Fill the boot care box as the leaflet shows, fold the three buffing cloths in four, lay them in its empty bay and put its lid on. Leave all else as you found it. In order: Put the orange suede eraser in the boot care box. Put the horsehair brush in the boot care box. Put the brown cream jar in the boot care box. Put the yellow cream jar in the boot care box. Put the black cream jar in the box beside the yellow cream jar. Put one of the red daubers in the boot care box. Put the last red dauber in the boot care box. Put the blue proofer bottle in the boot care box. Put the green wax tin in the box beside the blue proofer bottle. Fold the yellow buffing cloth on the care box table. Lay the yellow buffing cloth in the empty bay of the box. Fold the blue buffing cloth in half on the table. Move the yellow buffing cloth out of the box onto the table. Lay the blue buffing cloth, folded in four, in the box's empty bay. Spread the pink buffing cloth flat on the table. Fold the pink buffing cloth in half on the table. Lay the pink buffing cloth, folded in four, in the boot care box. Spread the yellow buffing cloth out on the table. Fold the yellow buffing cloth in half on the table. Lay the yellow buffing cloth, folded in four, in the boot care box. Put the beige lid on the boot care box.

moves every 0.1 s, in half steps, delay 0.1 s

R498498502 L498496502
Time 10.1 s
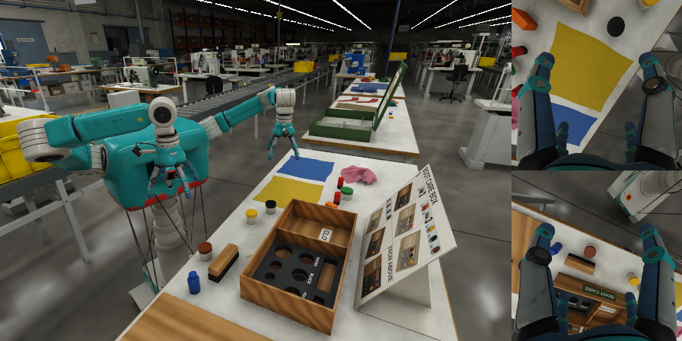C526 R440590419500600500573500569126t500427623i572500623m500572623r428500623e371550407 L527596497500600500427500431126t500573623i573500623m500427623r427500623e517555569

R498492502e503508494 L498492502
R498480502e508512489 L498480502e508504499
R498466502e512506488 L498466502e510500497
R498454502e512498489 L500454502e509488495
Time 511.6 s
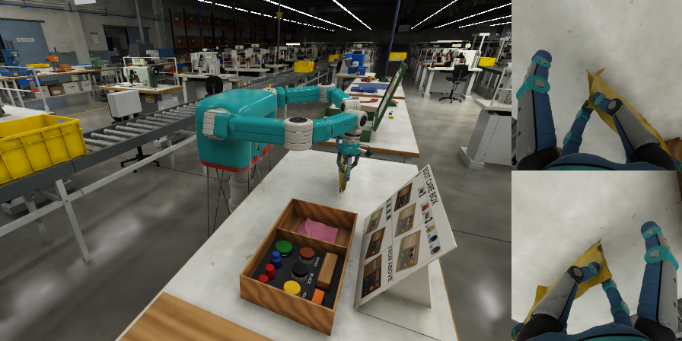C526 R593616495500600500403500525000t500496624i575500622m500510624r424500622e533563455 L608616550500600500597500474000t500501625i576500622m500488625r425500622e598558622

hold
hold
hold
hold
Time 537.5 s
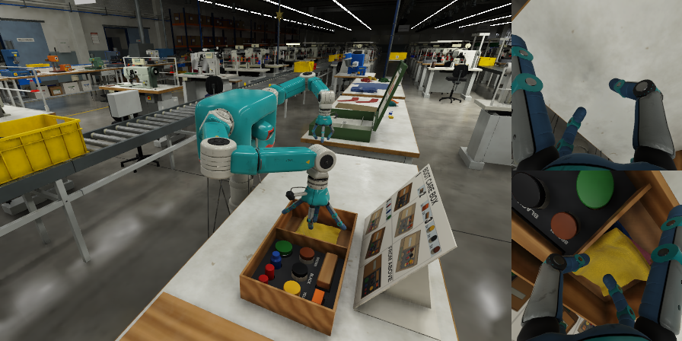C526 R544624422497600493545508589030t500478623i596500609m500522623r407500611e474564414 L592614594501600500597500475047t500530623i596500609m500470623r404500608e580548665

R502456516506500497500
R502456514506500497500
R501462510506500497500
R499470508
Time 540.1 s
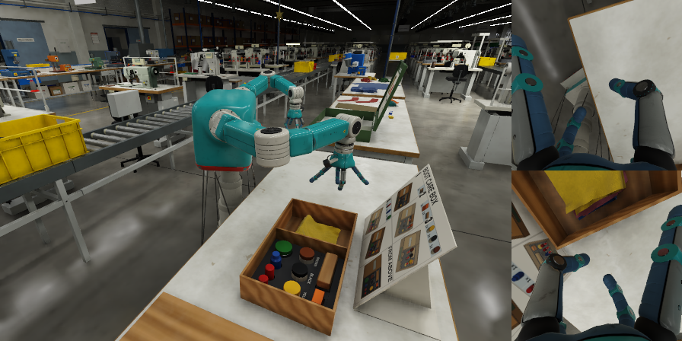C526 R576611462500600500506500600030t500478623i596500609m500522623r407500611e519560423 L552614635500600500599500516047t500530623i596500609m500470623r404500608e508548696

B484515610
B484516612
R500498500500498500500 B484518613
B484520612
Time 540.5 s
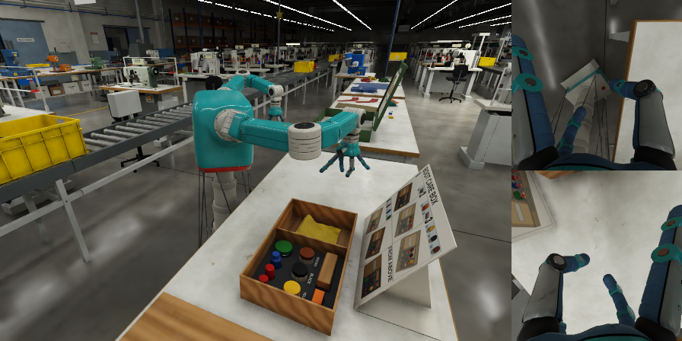C526 R589611488501600500482500598030t500478623i596500609m500522623r407500611e543560437 L525614651500600500592499539047t500530623i596500609m500470623r404500608e467548699

B483521613
B483524611
B484526607
R500498500 L500498500 B484528604
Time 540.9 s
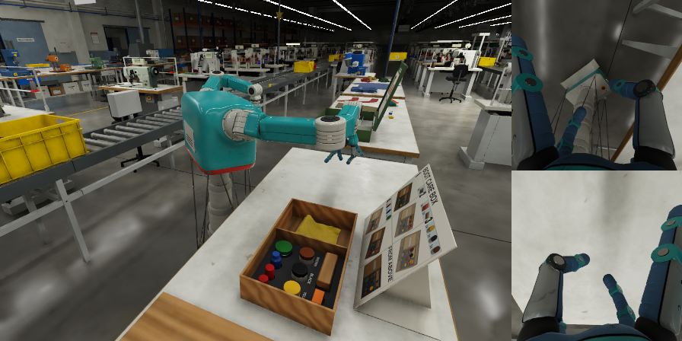C526 R596611517501600500458500591030t500478623i596500609m500522623r407500611e564560456 L495613659500600501580499560047t500530623i596500609m500470623r404500608e428548693

B484529603
B484531599
B485533593
R500498500 B486535587
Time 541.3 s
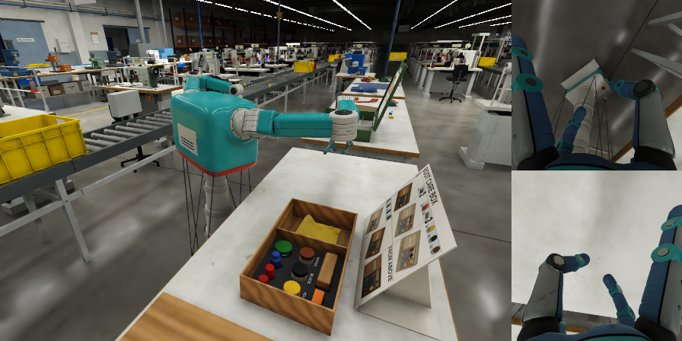C526 R597611541501600500442500582030t500478623i596500609m500522623r407500611e575560472 L471613661500600501568499574047t500530623i596500609m500470623r404500608e403548684

B487537582
B488538577
B489540570
R500498500 B491541559
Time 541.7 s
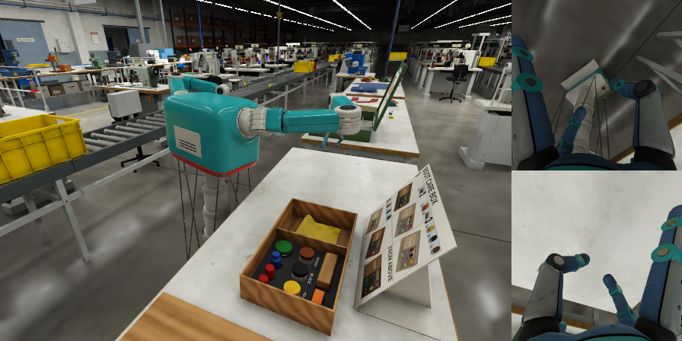C526 R595611564501600500428500569030t500478623i596500609m500522623r407500611e587560495 L448613659500600501553499585047t500530623i596500609m500470623r404500608e374548667

R500498498500502500500 L502498500 B492543546
R500498498 L502498500 B493545532
B494546519
R501498496
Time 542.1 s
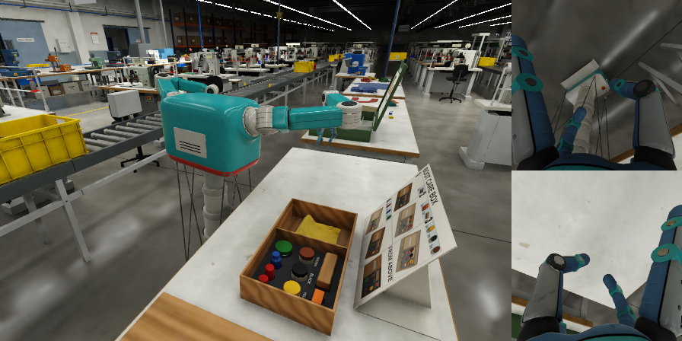C526 R592611578501600500422500562030t500478623i596500609m500522623r407500611e591560507 L437614658500600500544500590047t500530623i596500609m500470623r404500608e364548659

L500496498 B495548499
R499496496 B493548487
B491548480
B488546491
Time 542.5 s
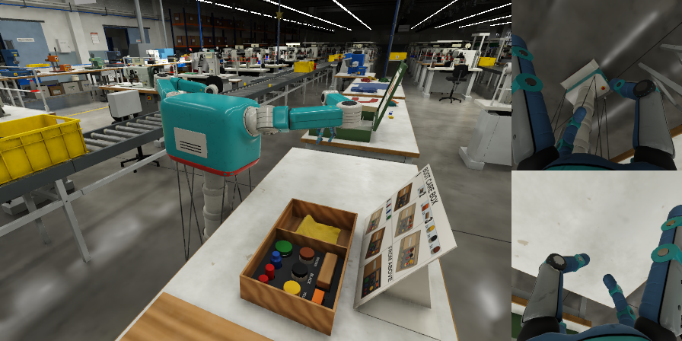C526 R593611571501600500425501566030t500478623i596500609m500522623r407500611e587560497 L441614658500600500547500588047t500530623i596500609m500470623r404500608e370548663

B487544491
R498498500 B486543485
B484542478
L500498498 B483540473
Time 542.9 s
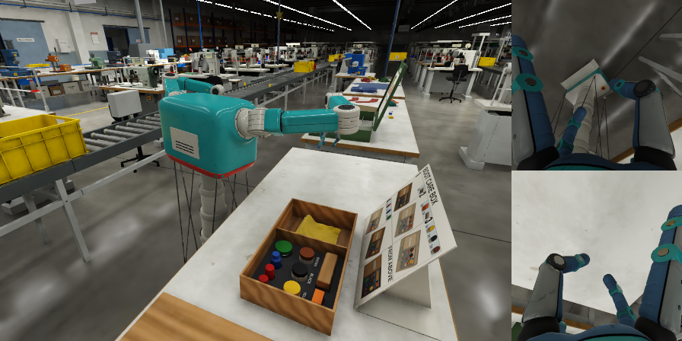C526 R591611554501600500431500573030t500478623i596500609m500522623r407500611e577560480 L449613655500600501556500583047t500530623i596500609m500470623r404500608e380548668

B482538468
R500498500 L502498500 B481536462
B479534456
B479531452
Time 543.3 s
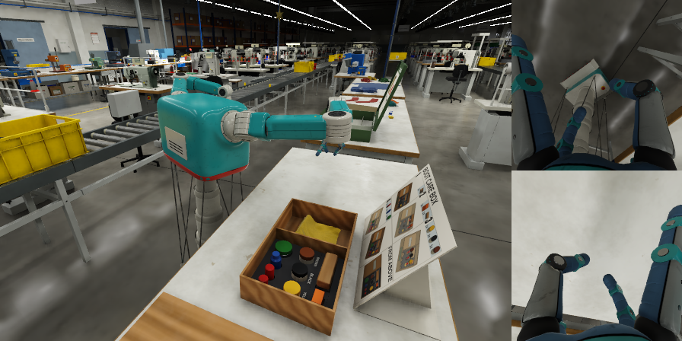C526 R586611530501600500443500582030t500478623i596500609m500522623r407500611e564560461 L460614650500600500567500574047t500530623i596500609m500470623r404500608e392548673

R498496498 B479529449
R500498498 B478526445
L500498498 B478524441
B478521440
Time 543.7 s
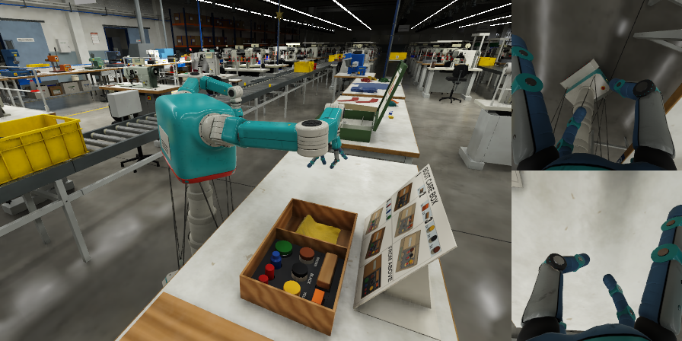C526 R570611490501600500464500593030t500478623i596500609m500522623r407500611e528560426 L477613638500600500583500555047t500530623i596500609m500470623r404500608e420548677

B479518439
B479515438
R500498498 B480512438
L500498500 B480509437
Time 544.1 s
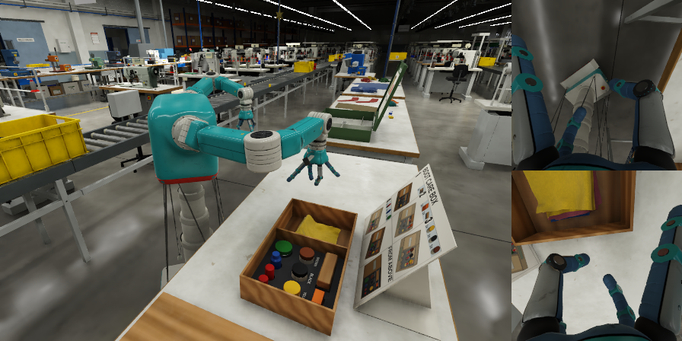C526 R546611457501600500488500599030t500478623i596500609m500522623r407500611e489560405 L491613623500600500594500534047t500530623i596500609m500470623r404500608e445548675

B481506437
B482504434
B484502433
B485500430
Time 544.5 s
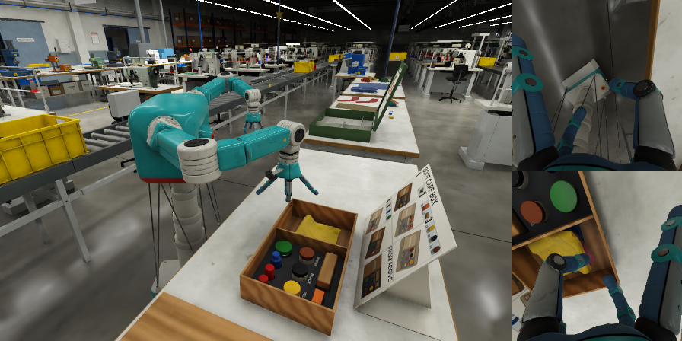C526 R522611436501600500506500600030t500478623i596500609m500522623r407500611e461560396 L499613609500600500599499516047t500530623i596500609m500470623r404500608e460548670

B486498430
B487497429
B488495432
B488493434
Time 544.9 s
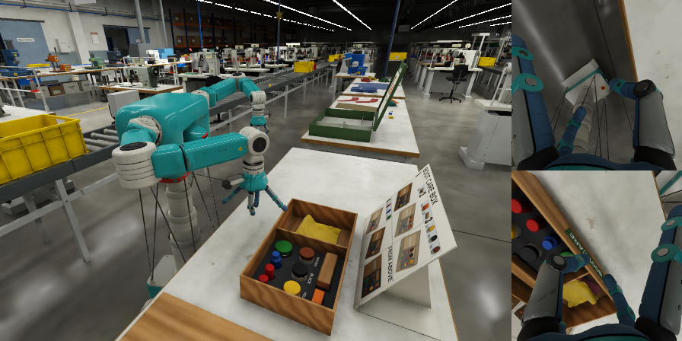C526 R494611419501600500525500597030t500478623i596500609m500522623r407500611e428560392 L505613593501600500600499496047t500530623i596500609m500470623r404500608e479548660

B489492438
B490490442
B491488447
B492487452
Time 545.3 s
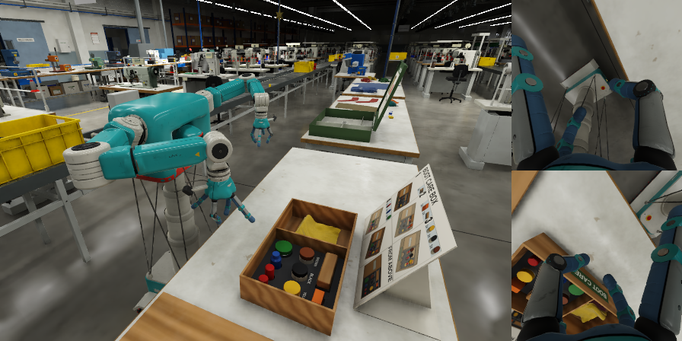C526 R470611409500600499541500591030t500478623i596500609m500522623r407500611e397560393 L509613579501600500598499480047t500530623i596500609m500470623r404500608e495548648

B494486460
B495485469
R502498500 B496483480
L498498502 B497483487
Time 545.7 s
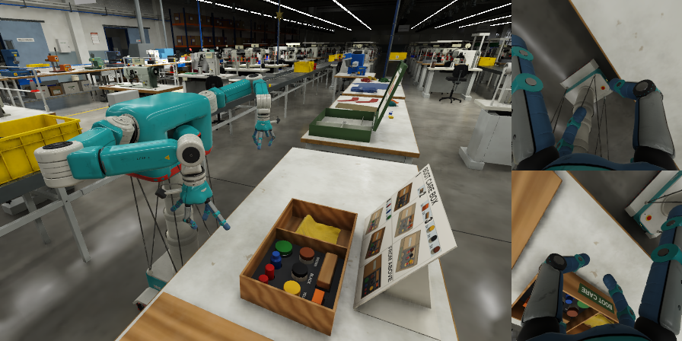C526 R458611405500600500548500587030t500478623i596500609m500522623r407500611e385560395 L511614571500600500596500472047t500530623i596500609m500470623r404500608e502548642

R498496502 B503482493
B515482496
B529482510
R510502497 L506502497500500502500 B541484523
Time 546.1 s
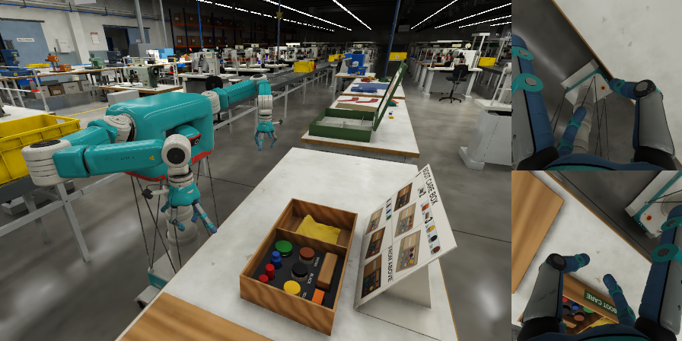C526 R452611400501600499554500584030t500478623i596500609m500522623r407500611e383560393 L515613563501600500594499466047t500530623i596500609m500470623r404500608e514548633

L506502503 B549485524
R500496502 L497496504 B557486524
B561487524
B562488524
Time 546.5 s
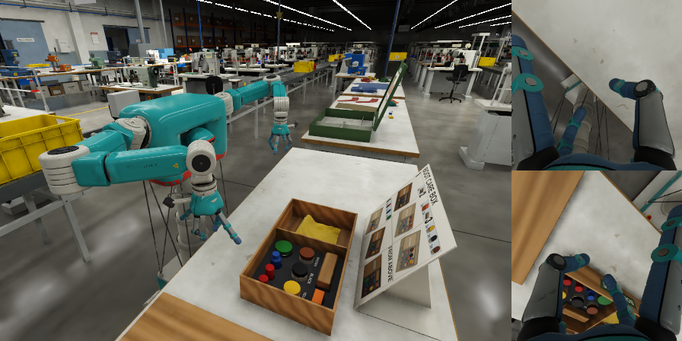C526 R473611389500600499553500584030t500478623i596500609m500522623r407500611e404560382 L536613552500600500594500466047t500530623i596500609m500470623r404500608e534548622

B560489524
B555490524
B547491525
B535492525
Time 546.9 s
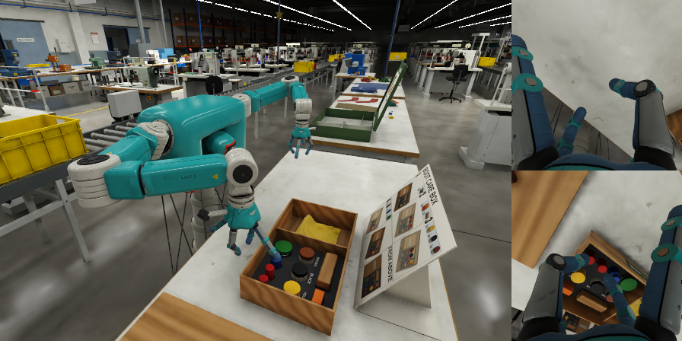C526 R495611377500600500553500585030t500478623i596500609m500522623r407500611e424560370 L557614540500600500594500466047t500530623i596500609m500470623r404500608e554548611

B523492525
hold
hold
hold
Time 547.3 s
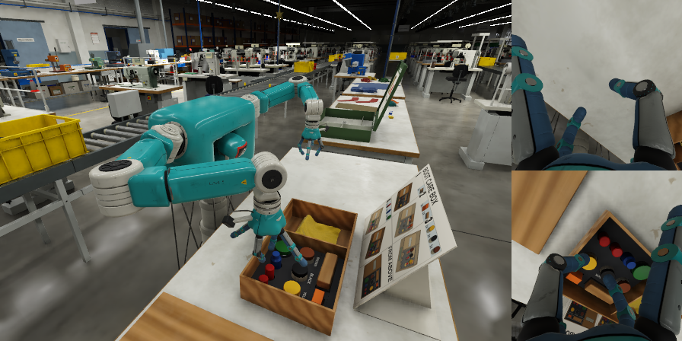C526 R507611375500600500550500587030t500478623i596500609m500522623r407500611e435560366 L563614541500600500595500470047t500530623i596500609m500470623r404500608e554548613

L500498498
hold
hold
hold
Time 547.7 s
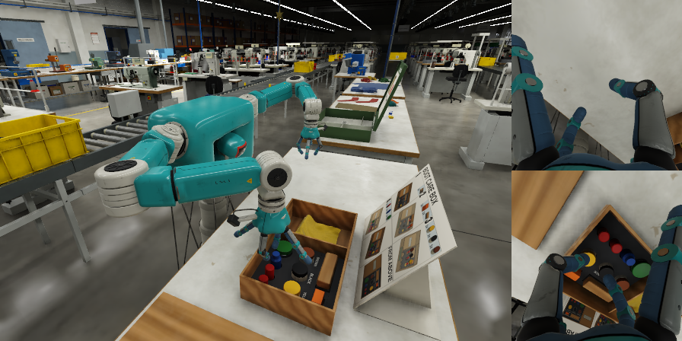C526 R507611375500600499550500587030t500478623i596500609m500522623r407500611e435560366 L563614541500600500596500470047t500530623i596500609m500470623r404500608e554548612

hold
hold
Rr498500498 B500500500
Rt500497501i499500501m500503501r499500499
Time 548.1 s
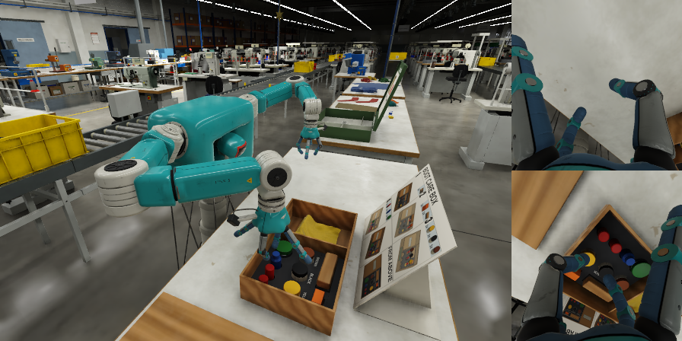C526 R507611375500600499550500587030t500478623i596500609m500522623r407500611e435560366 L563614541500600500596500470047t500530623i596500609m500470623r404500608e554548612

Rt500484504i493500505m500516504r505500503
Rt500465504i485500511m500535504r512500508
Rt500457500i480500512m500544499r517500509
Rt500467497i483500510m500537496r514500507
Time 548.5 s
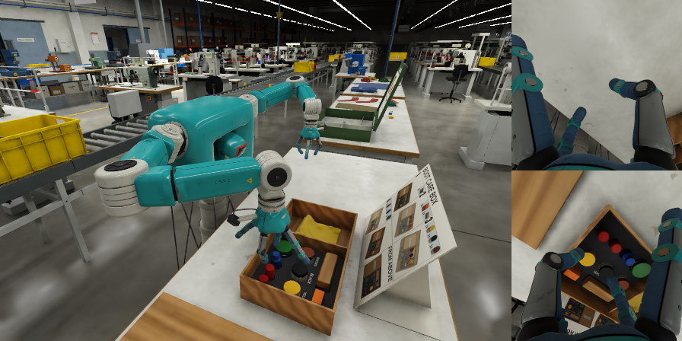C526 R507611375500600499550500587075t500455628i587500616m500543628r417500619e435560366 L563614541500600500596500470047t500530623i596500609m500470623r404500608e554548612

Rt500479495r508500503
Ri495500502
hold
Rt500500499i498500500m500501499r501500500
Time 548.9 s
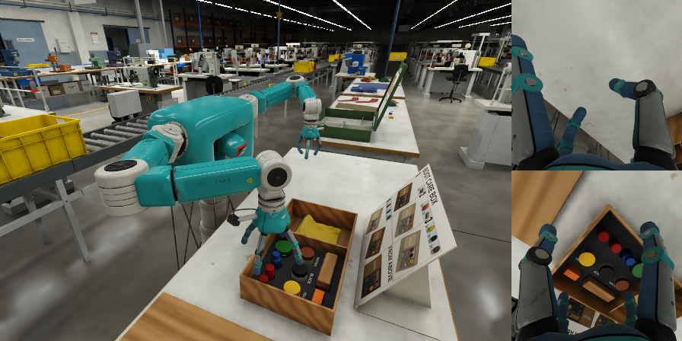C526 R507611375500600499550500587126t500428623i574500623m500571624r427500623e435560366 L563614541500600500596500470047t500530623i596500609m500470623r404500608e554548612

R496498497t500513500i491500500m500492500r509500500
R493498493i488500500m500489500r512500500
R486500486t500512500i489500500m500489500r511500500
R481500479t500507499i489500499m500490499r510500499
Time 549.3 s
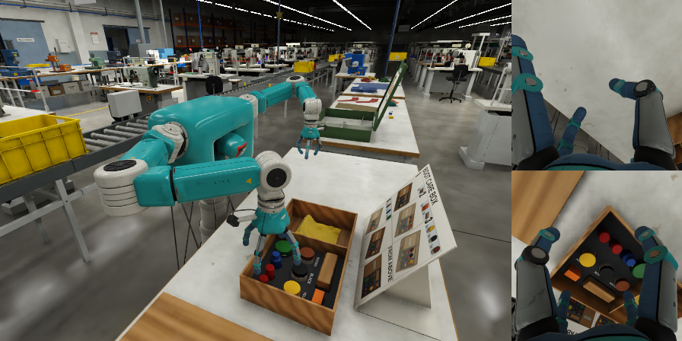C526 R507611375500600499550500587115t500437623i565500624m500565624r435500624e435560366 L563614541500600500596500470047t500530623i596500609m500470623r404500608e554548612

R476502470500498500500t500506500i489500500m500490500r510500500
R471504464t500504500i489500500m500489500r511500500
R464504457500498500500t500505500i488500500m500488500r512500500
R458504450500498500500t500506500i488500500m500489500r511500500
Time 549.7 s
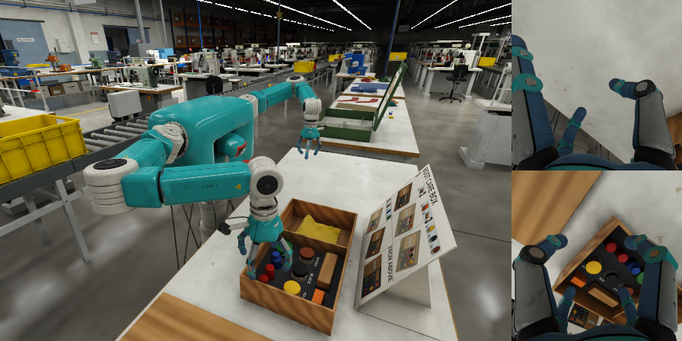C526 R501612367500600500549500587093t500445623i551500623m500551623r449500623e427559366 L563614541500600500596500470047t500530623i596500609m500470623r404500608e554548612

R455506445500498500500t500507500i488500500m500489500r511500500
R455508443500498500500t500508500i489500500m500489500r511500500
R453508443500498500500t500509500i495500500m500495500r505500500
R453506443500498500500t500508500i496500500m500495500r505500500
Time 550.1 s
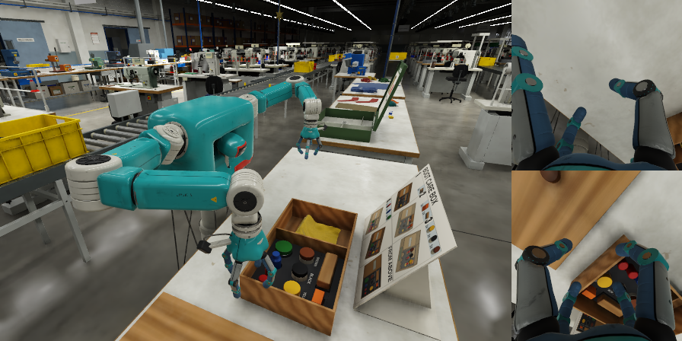C526 R491614355500600500547500588071t500454623i538500623m500539624r461500623e419557367 L563614541500600500596500470047t500530623i596500609m500470623r404500608e554548612

R455508445500498500500t500501500
R459510448500498500500t500508499i484500496m500484496r516500496
R462510452500498500500t500504500i499500500m500498500r502500500
R467512461t500505500m500501500
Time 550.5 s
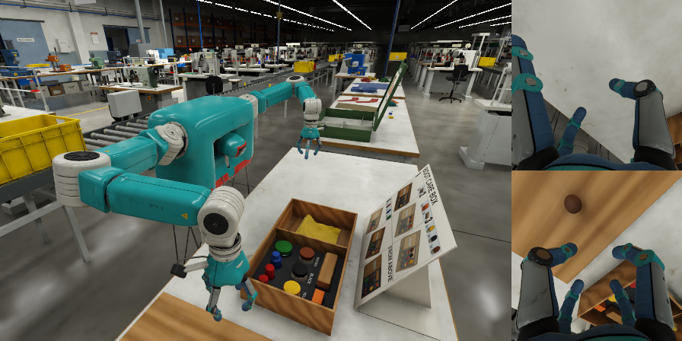C526 R483616345500600500546500589061t500459623i533500623m500534623r467500623e415556368 L563614541500600500596500470047t500530623i596500609m500470623r404500608e554548612

R474516470500498500500t500503500
R477518475t500502500
R481518479
R480520481
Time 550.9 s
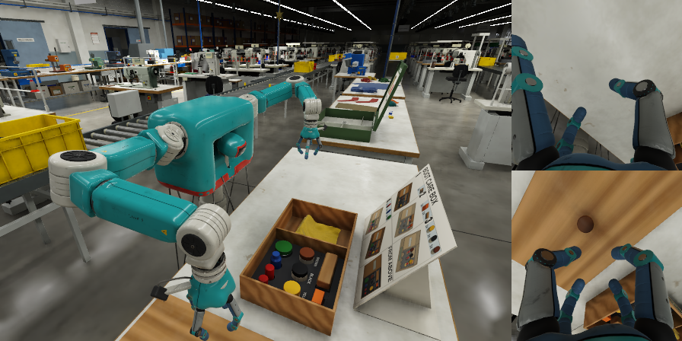C526 R476621337500600501545499589056t500465623i534500623m500534623r466500623e412556368 L563614541500600500596500470047t500530623i596500609m500470623r404500608e554548612

R482524483
R484526484
R486526486
R488526488
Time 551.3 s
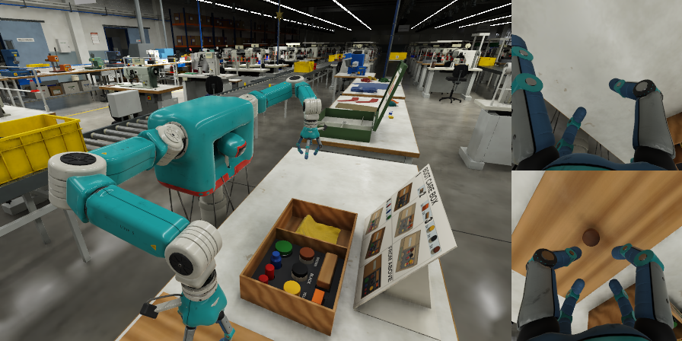C526 R473626333500600500545500589056t500465623i535500623m500534623r466500623e412558368 L563614541500600500596500470047t500530623i596500609m500470623r404500608e554548612

R488526488
R488524488
R487520490
R491514493
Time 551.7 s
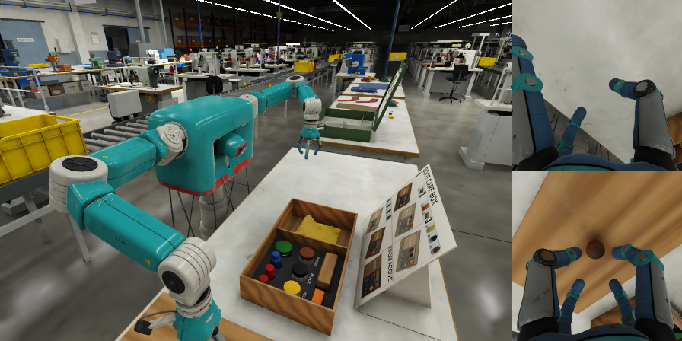C526 R470632330500600500545500589056t500465623i535500623m500534623r466500623e412560368 L563614541500600500596500470047t500530623i596500609m500470623r404500608e554548612

R496506497
hold
R498498500
hold
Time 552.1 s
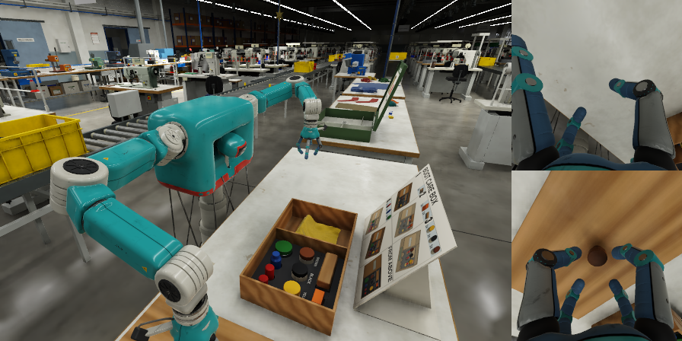C526 R470634330500600500545500589056t500465623i535500623m500534623r466500623e412560368 L563614541500600500596500470047t500530623i596500609m500470623r404500608e554548612

Ri499500500m500499500r501500500
R498504502t500503500i495500499m500496499r505500499e502494500
R498512502t500512497i482500494m500482495r519500494
R500520502t500504499i494500498m500494499r507500498
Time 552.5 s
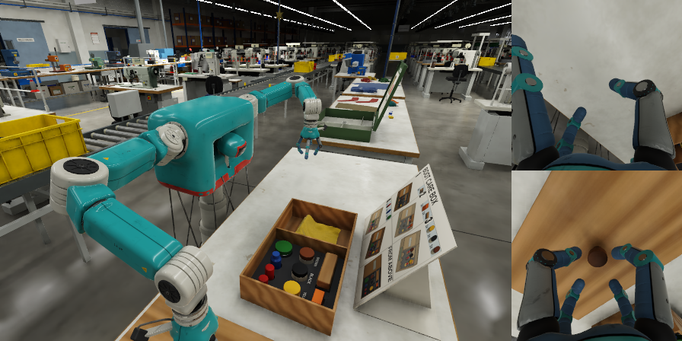C526 R469635330500600500545500589054t500466623i534500623m500533623r467500623e412560368 L563613541500600500596500470047t500530623i596500609m500470623r404500608e554548612

R500530502t500512496i483500494m500483494r516500494
R500528502t500495502i508500503m500508503r491500503
R500524502498500500500t500495502
R498520502i512500504
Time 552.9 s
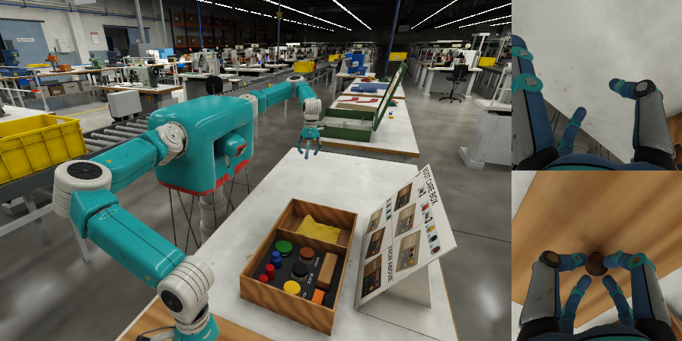C526 R469640330500600500545500589031t500476621i520500619m500520619r480500619e413562368 L563614541500600500596500470047t500530623i596500609m500470623r404500608e554548612

R498518500
R500514500m500502500
R500512500i501500500
R498506500
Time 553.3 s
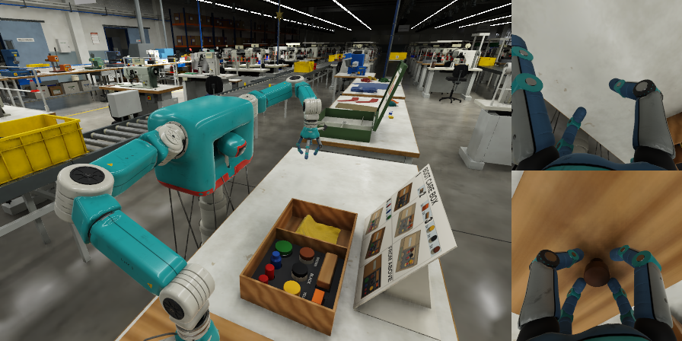C526 R469645330500600500545500589049t500469623i531500623m500531623r469500623e413564367 L563614541500600500596500470047t500530623i596500609m500470623r404500608e554548612

hold
hold
Rt500501500i499500500m500499500r501500500
Rt500505500i495500500m500495500r505500500
hold
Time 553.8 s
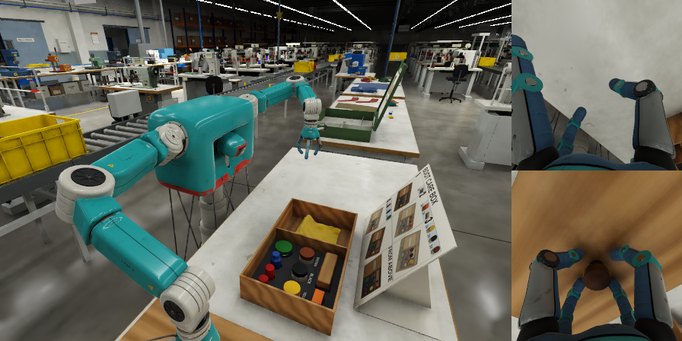C526 R469646330500600500545500589047t500470623i531500623m500530623r470500623e414565367 L563614541500600500596500470047t500530623i596500609m500470623r404500608e554548612

Rt500505500m500495500r505500500
Rt500505500i495500500m500495500r505500500
Rt500505500i495500500m500495500r505500500
Rt500505500m500495500r505500500
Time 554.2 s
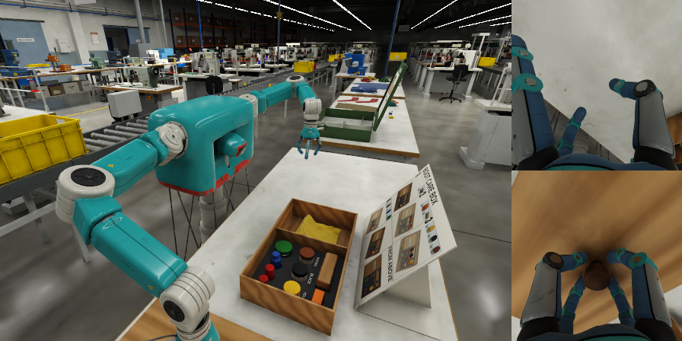C526 R469646330500600500545500589035t500476623i525500623m500525623r476500623e414565367 L563614541500600500596500470047t500530623i596500609m500470623r404500608e554548612

Rt500505500i495500500m500495500r505500500
Rt500505500i495500500m500495500r505500500
Rt500505500i495500500m500495500r505500500
Rt500499500i495500500m500495500r506500500
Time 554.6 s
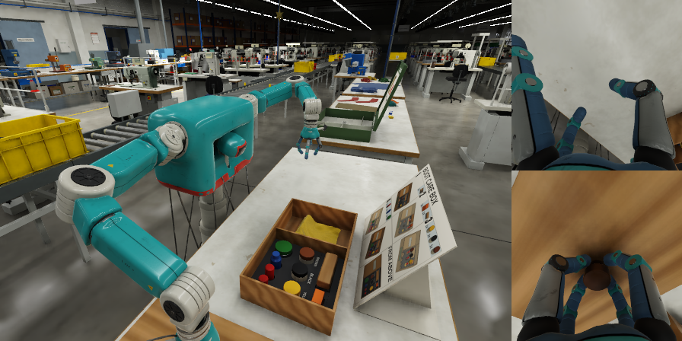C526 R469646330500600499545500589025t500481624i520500623m500520623r481500623e414565367 L563614541500600500596500470047t500530623i596500609m500470623r404500608e554548612

Rt500499500i499500500m500499500r506500500
Rt500509496i489500495m500489495r511500495
Rt500521489i474500484m500474484r526500483
Rt500529481i463500471m500463471r536500470
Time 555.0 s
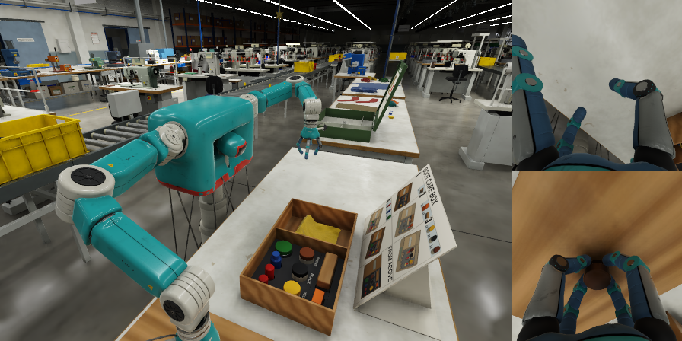C526 R469646330500600500545500589022t500482623i519500623m500517623r484500623e414565367 L563614541500600500596500470047t500530623i596500609m500470623r404500608e554548612

Rt500528481i462500470m500463470r537500469
Rr536500470
Rr535500471
R500496500500500500500i463500472
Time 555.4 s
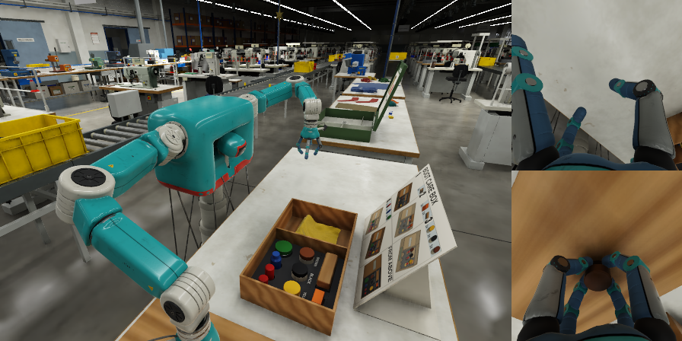C526 R469646330500600500545500589020t500484622i518500622m500517622r485500622e414565367 L563614541500600500596500470047t500530623i596500609m500470623r404500608e554548612

hold
hold
R500492502
R500486502
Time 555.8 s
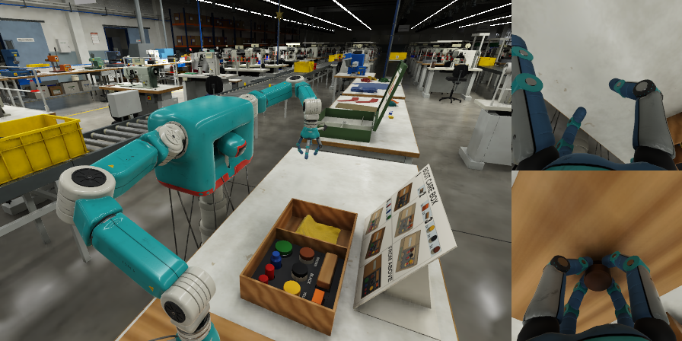C526 R469646330499600500545500589020t500484622i518500622m500517622r485500622e414565367 L563614541500600500596500470047t500530623i596500609m500470623r404500608e554548612

R500478500
R498470500
R498464500
R500456502
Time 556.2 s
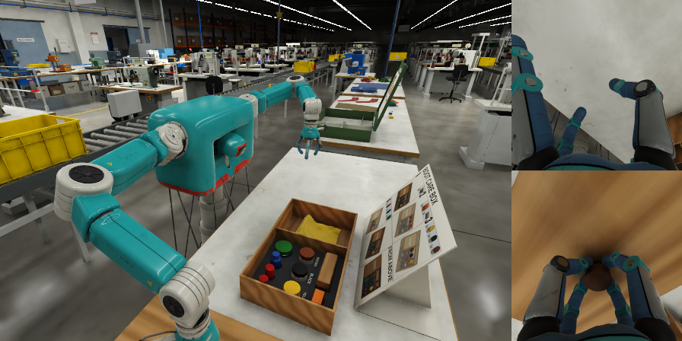C526 R469641330500600500545500589020t500484622i518500622m500517622r485500622e413563368 L563614541500600500596500470047t500530623i596500609m500470623r404500608e554548612

R500450502
R498446502
R498446502
R498446500
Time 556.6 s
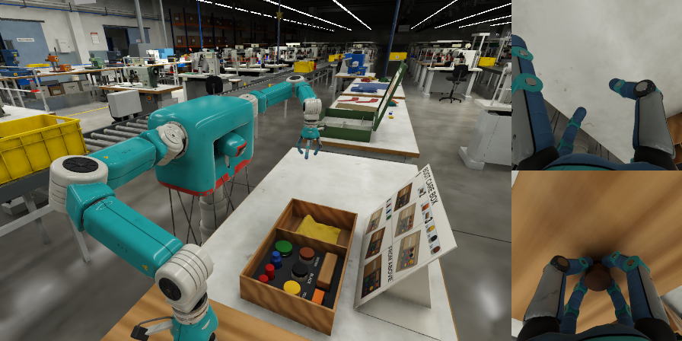C526 R469631330500600500545500589020t500484622i518500622m500517622r485500622e411558368 L563614541500600500596500470047t500530623i596500609m500470623r404500608e554548612

R498450500
R500452502i463501471r535501472
R500460502
R498468502
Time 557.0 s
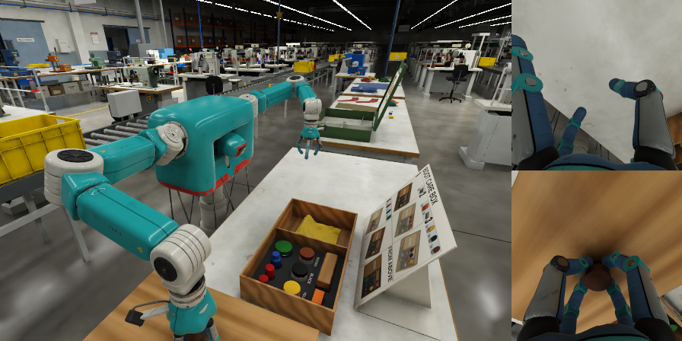C526 R469622330500600500545500589020t500484622i518500622m500517622r485500622e410555369 L563614541500600500596500470047t500530623i596500609m500470623r404500608e554548612

R498472500
R500478500i463501471r534501472
R500486500i463501471m501464470r534501472
R498492502i463501471m501464470r534501472
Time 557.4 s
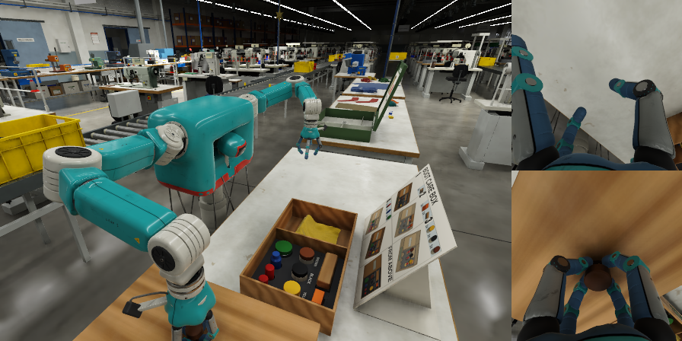C526 R469618330500600500545500589020t500484622i518500622m500517622r485500622e410554369 L563614541500600500596500470047t500530623i596500609m500470623r404500608e554548612

Ri463501471m501464471r534501472
Ri463501471m501464471r534501472
Ri463501471m501464471r534502472
R500496502t500527481i463502471m501464471r534502473
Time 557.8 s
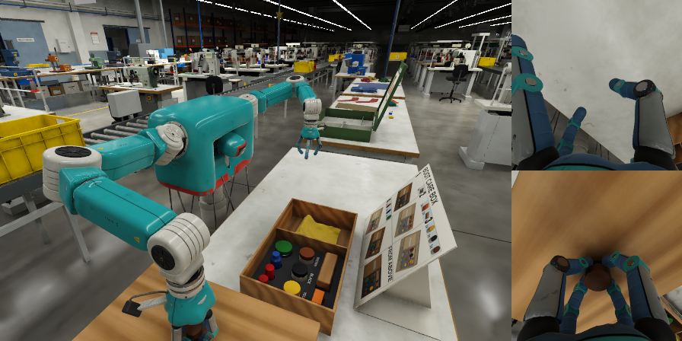C526 R469618330500600500545500589020t500484622i518500622m500517622r485500622e410554369 L563614541500600500596500470047t500530623i596500609m500470623r404500608e554548612

R503494506500496500500i463502471m501464471r534502473
R507494511500492500500i463502471m501464471r534502473
R510494516500490500500i463502471m501464471r534502473
R511494520500488500500i463502471m501464471r534502473
